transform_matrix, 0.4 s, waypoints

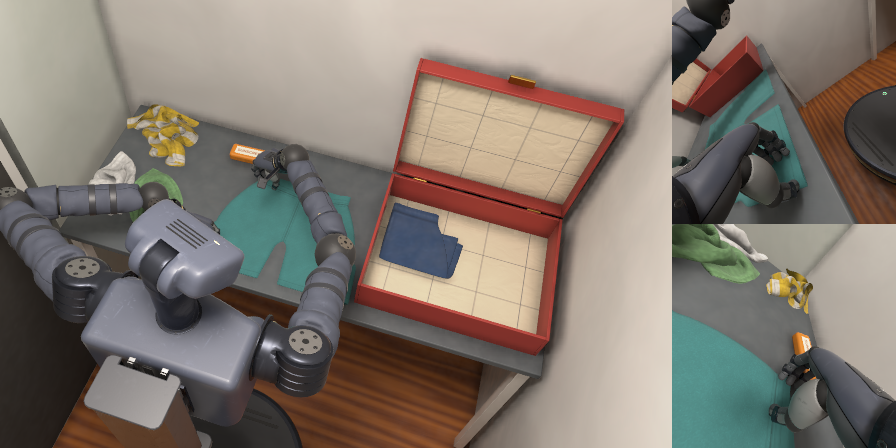R 671 79 24, 7 -3 -100, 42 91 0, 37, tips 15 21 125, 21 73 125, 4 73 125, -12 73 122, -28 75 109. L 392 161 18, 0 0 -100, -9 100 0, 36, tips 15 -21 125, 21 -73 125, 4 -73 125, -12 -73 122, -27 -75 109. Base. Camera -348 -343 1484, 54 11 -83, 30 -95 7
right matrix: -0.903 0.425 0.067 0.671 0.424 0.905 -0.032 0.079 -0.074 0.000 -0.997 0.024; gripper: 0.037; thumb: 0.015 0.021 0.125; index: 0.021 0.073 0.125; middle: 0.004 0.073 0.125; ring: -0.012 0.073 0.122; little: -0.028 0.075 0.109
left matrix: -0.996 -0.087 -0.002 0.392 -0.087 0.996 0.003 0.161 0.001 0.003 -1.000 0.018; gripper: 0.036; thumb: 0.015 -0.021 0.125; index: 0.021 -0.073 0.125; middle: 0.004 -0.073 0.125; ring: -0.012 -0.073 0.122; little: -0.027 -0.075 0.109
base: 0.000 0.000 0.000

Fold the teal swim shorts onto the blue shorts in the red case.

right matrix: -0.900 0.430 0.064 0.671 0.429 0.903 -0.036 0.079 -0.073 -0.005 -0.997 0.018
left matrix: -0.997 -0.079 0.000 0.392 -0.079 0.997 0.002 0.161 0.000 0.002 -1.000 0.016; gripper: 0.037; ring: -0.012 -0.074 0.122
base: 0.000 0.000 0.001
